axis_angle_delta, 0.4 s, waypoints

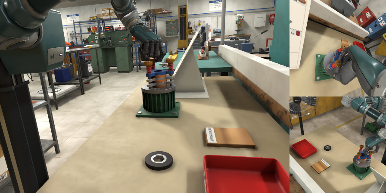R 470 -14 166, 0 1 -100, 78 -62 -1, 10, tips 16 30 106, 18 64 107, 6 45 63, -10 43 56, -22 41 51. Base. Camera 484 -772 264, -6 96 -28, 100 5 -7

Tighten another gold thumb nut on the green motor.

position: 0.1 -0.1 0.1; rotation: -0.05 0.01 -1.00 3.6; gripper: 0.0; thumb: 0.6 2.2 -1.3; index: 0.5 -2.2 -1.3; middle: 0.0 0.0 0.0; ring: 0.0 0.0 0.0; little: 0.1 -0.1 0.1
base: 0.0 0.0 0.0
